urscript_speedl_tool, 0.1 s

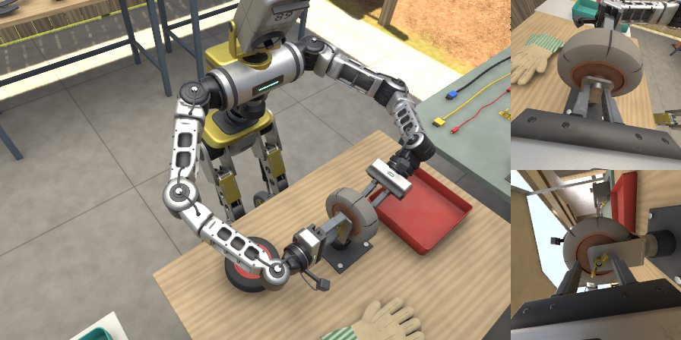R 231 764 450, 78 0 62, 4 100 -6, 54. L 309 769 515, -65 57 -51, -62 0 79, 23. Base. Camera 918, 2 77 63, 100 -3 0

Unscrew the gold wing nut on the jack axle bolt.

speedl(in_tool([-0.006, 0.003, 0.006, 0.00, 0.00, 0.00]), a=5) # right
rq_move(131) # right
speedl(in_tool([0.000, 0.000, 0.000, 0.00, 0.00, 0.00]), a=5) # left
rq_move(255) # left
set_base([0.000, 0.000, 0.00])
